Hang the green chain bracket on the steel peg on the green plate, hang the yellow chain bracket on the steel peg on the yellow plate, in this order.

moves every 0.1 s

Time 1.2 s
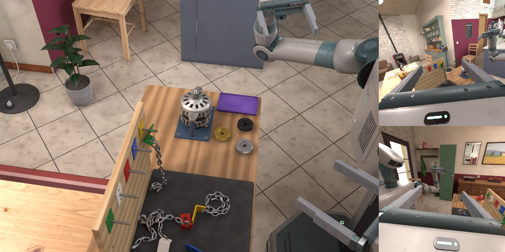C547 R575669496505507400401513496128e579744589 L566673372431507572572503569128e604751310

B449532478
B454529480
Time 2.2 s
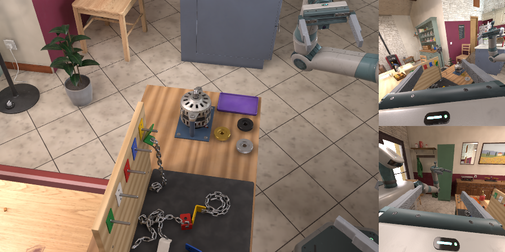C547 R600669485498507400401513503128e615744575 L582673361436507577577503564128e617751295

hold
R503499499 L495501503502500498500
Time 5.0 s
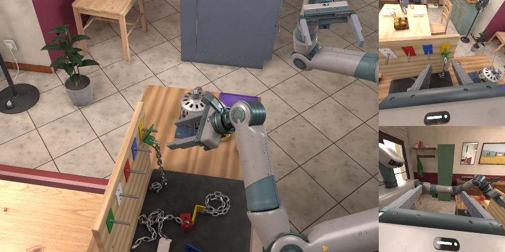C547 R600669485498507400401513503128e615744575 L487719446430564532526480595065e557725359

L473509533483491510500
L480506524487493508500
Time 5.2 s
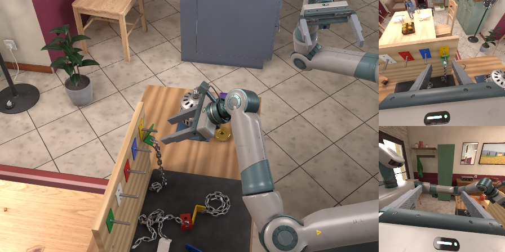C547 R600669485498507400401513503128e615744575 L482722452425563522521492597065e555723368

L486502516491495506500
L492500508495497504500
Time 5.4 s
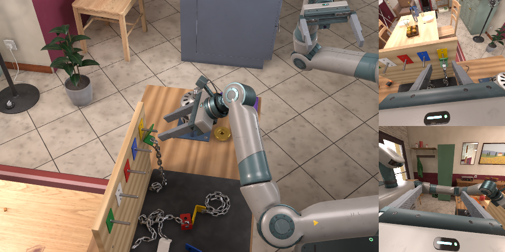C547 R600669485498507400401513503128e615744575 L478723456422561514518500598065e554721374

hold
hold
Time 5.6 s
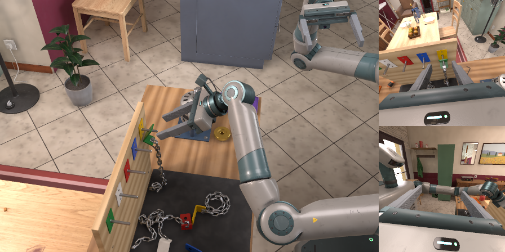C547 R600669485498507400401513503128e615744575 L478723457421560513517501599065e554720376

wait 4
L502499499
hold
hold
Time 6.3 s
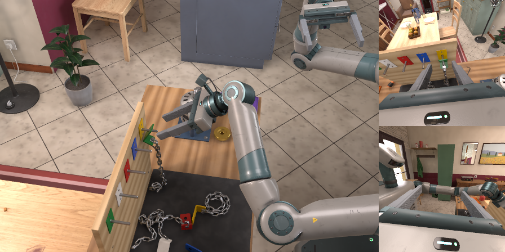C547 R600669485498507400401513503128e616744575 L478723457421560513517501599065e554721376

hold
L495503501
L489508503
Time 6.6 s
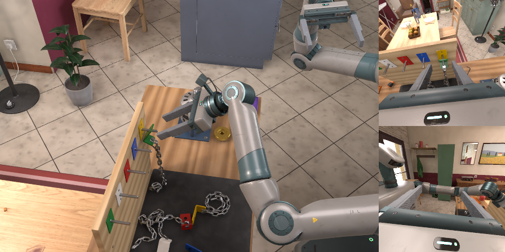C547 R600669485498507400401513503128e616744575 L477723457421560513517501599065e554721376

L483513505
L480516505
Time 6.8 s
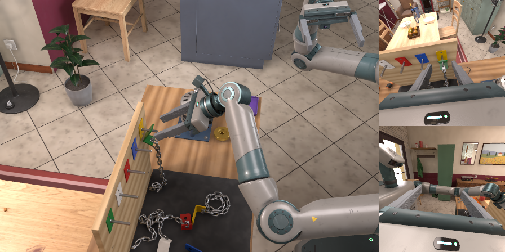C547 R601669485498507400401513503128e616744575 L475725458421560513517501599065e554721377

L479515505
L480514504
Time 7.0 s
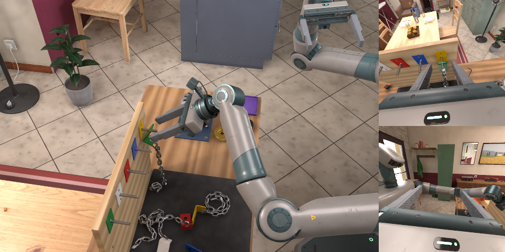C547 R600669485498507400401513503128e616744575 L471728459421560513517501599065e554722379

L483512503
L486511501
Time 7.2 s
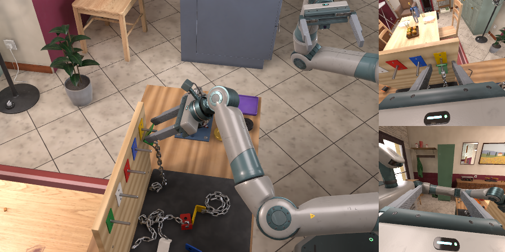C547 R600669485498507400401513503128e616744575 L468730460421560513517501599065e554723380

hold
L496503499
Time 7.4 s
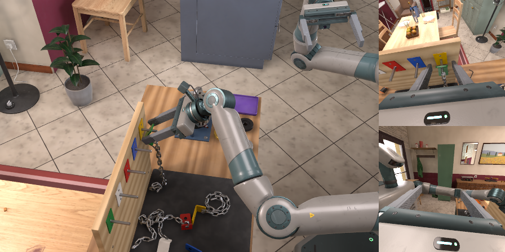C547 R600669485498507400401513503128e616744575 L465732460421560513517501599065e554723381

L500500499500501500500
L501499499500501500460
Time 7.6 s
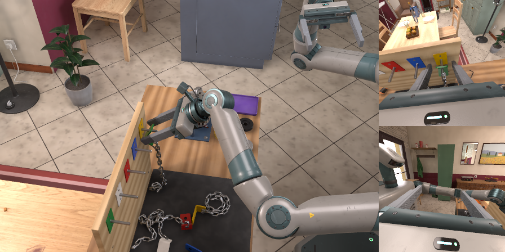C547 R600669485498507400401513503128e616744575 L465732460421560513517501598065e554723381

L501499499500500500460
L501499499500500500460
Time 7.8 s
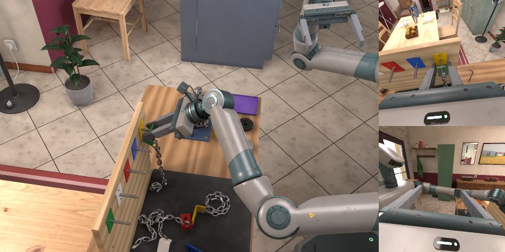C547 R600669485498507400401513503128e616744575 L465732460421560514518501598035e554723381

L501499498500500500490
L501499498500500500490
L501499498500500500490
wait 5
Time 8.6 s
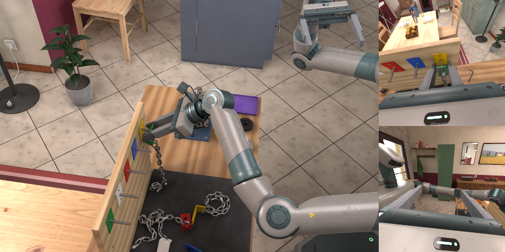C547 R600669485498507400401513503128e616744575 L465732460421560513518501598035e554723381

L502499498500500497500
L503499498499499494500
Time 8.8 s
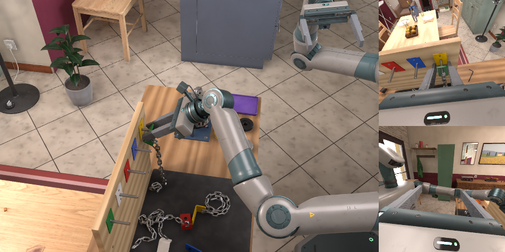C547 R600669485498507400401513503128e616744575 L465732460422562513518501598035e554723381

L505499498498499488500
L507499498498499483500
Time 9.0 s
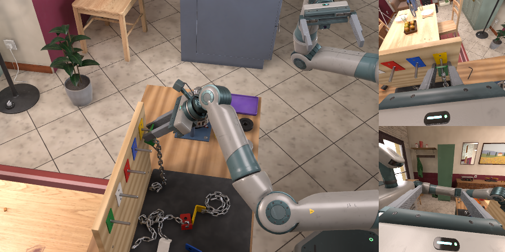C547 R600669485498507400401513503128e616744575 L466733460425566512517501599035e554721383

L509498498498499481500
L512498497498499481500
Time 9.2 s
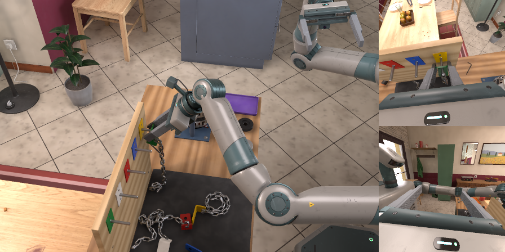C547 R600669485498507400401513503128e615744575 L467733460435576510516501599035e553717386

L519497496498499484500
L525497495498499486500
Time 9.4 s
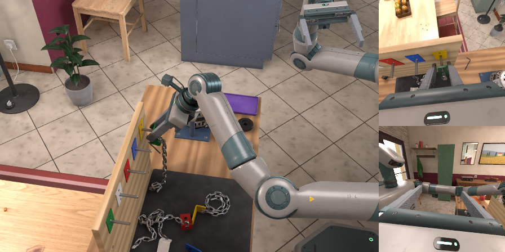C547 R600669485498507400401513503128e615744575 L470733459443581509516500599035e553713389

L534494494499500490500
L538488493499500493500
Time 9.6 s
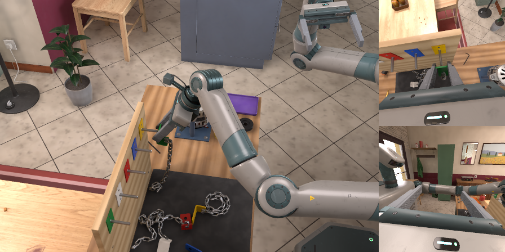C547 R600669485498507400401513503128e615744575 L473733459447584508516500599035e553712389

L533470493e499482490
Re499502499 L524453494e499466496
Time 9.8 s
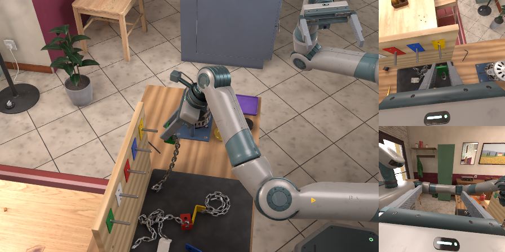C547 R600669485498507400401513503128e615744575 L480728458449585508516500599035e553711387

L514438493
L507432490
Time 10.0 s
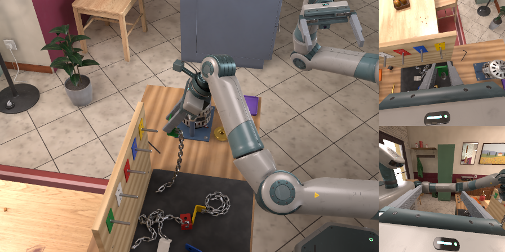C547 R600669485498507400401513503128e615744575 L482720457449586508516500599035e553704387

L502432482e504449499
L498435472e505448491
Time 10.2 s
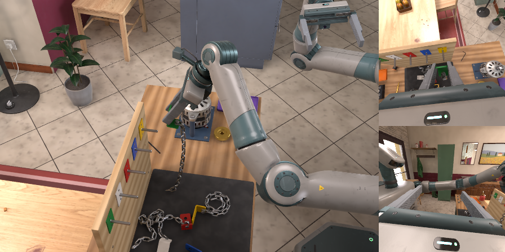C547 R600669485498507400401513503128e615744575 L482707454449586508516500599035e553696387

L496442459
L494451448
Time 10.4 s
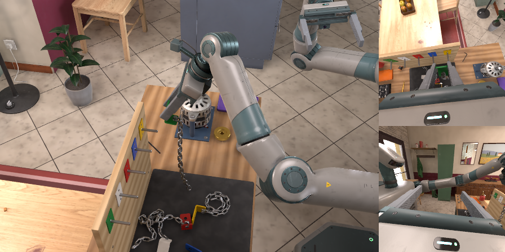C547 R600669485498507400401513503128e616744575 L481697448449586508516500599035e554687384

L493464440e507474460
L491475435e507482456
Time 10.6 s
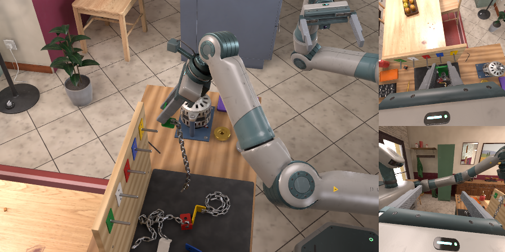C547 R600669485498507400401513503128e616744575 L480693440449586508516500599035e555683378

L491486431e507491452
L491492429e506500455
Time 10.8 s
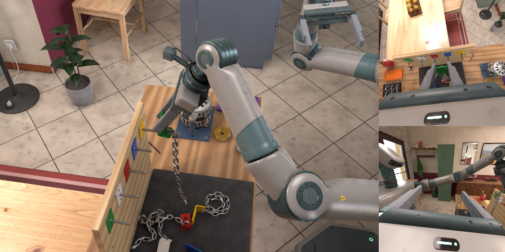C547 R600669485498507400401513503128e616744575 L478690426449586508516500599035e557681369

L491496429e508505454
L491498429
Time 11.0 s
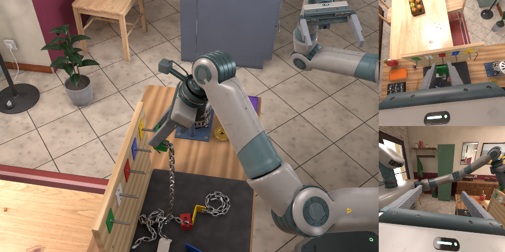C547 R600669485498507400401513503128e616744575 L477689417449586508516500599035e558681361

L491498429
L492499429
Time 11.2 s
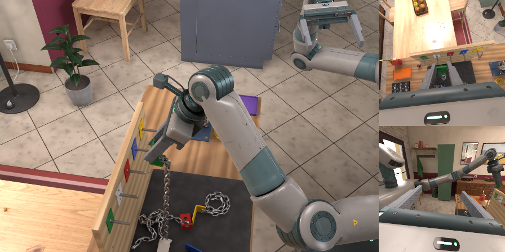C547 R600669485498507400401513503128e616744575 L474689403449586508516500599035e559682354

L492501429
L492505430
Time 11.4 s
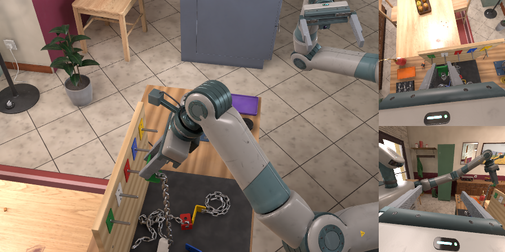C547 R600669485498507400401513503128e616744575 L473690391449586508516500599035e561683347

L492513433
L492523437
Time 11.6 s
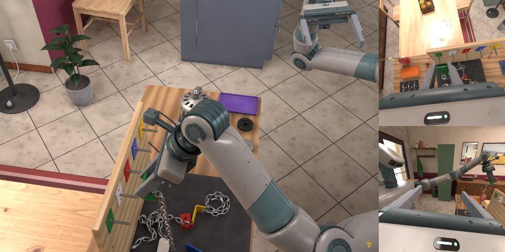C547 R600669484498507400401513503128e616744575 L471692380449586508516500599035e564684341

L493538447
L495549459
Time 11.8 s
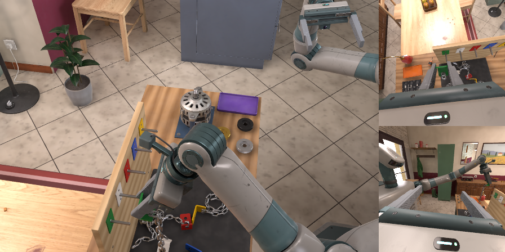C547 R600669484498507400401513503128e616744575 L470697373449586508516500599035e566688335

L498560474
L500564489
